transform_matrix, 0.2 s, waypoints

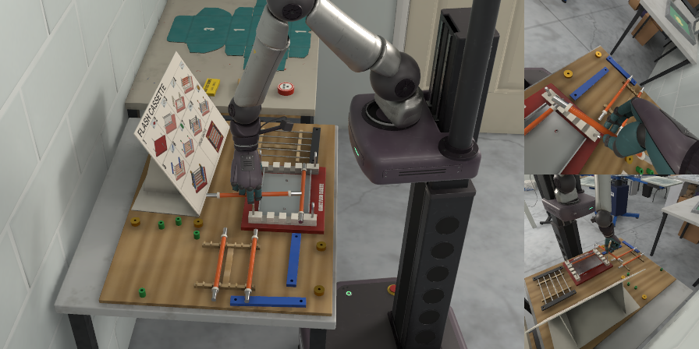R 398 10 134, -1 -30 -95, 4 95 -30, 7, tips 15 36 124, 24 57 125, 6 58 125, -10 42 56, -22 41 51. Base. Camera 482 1424 1345, -6 -77 -63, -100 9 -1
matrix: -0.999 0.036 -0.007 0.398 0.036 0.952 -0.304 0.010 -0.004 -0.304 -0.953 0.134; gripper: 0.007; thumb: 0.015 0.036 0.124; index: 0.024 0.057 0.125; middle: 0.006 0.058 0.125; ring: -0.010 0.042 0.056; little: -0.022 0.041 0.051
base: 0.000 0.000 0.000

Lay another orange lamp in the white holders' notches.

matrix: -0.954 -0.280 0.109 0.390 -0.300 0.888 -0.348 -0.017 0.001 -0.365 -0.931 0.145; gripper: 0.000; thumb: 0.016 0.047 0.120; index: 0.023 0.052 0.124; middle: 0.006 0.052 0.123; ring: -0.011 0.042 0.056; little: -0.021 0.040 0.052
